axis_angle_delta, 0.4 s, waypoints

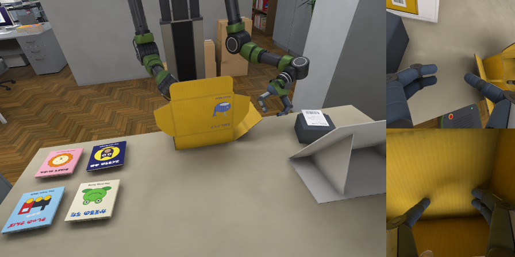R 489 -30 19, 1 -1 -100, 4 -100 1, 79, tips 0 -49 146, 12 47 147, -12 48 147. L 549 314 82, 57 -36 -73, -20 -93 30, 46, tips 0 32 129, 12 -30 130, -12 -31 130. Base. Camera 1246 -61 595, -80 4 -61, 11 99 -8

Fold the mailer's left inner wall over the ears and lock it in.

right position: -0.1 -0.1 -1.1; rotation: -0.97 0.14 -0.18 1.1; gripper: 8.5; thumb: 0.0 -0.5 0.1; index: 0.0 0.2 0.0; middle: 0.0 -0.1 0.0
left position: 0.8 -1.4 -2.2; rotation: 0.44 -0.73 0.52 0.9; gripper: 4.5; thumb: 0.0 0.0 0.0; index: 0.0 0.0 0.0; middle: 0.0 0.0 0.0
base: 0.0 0.0 0.0
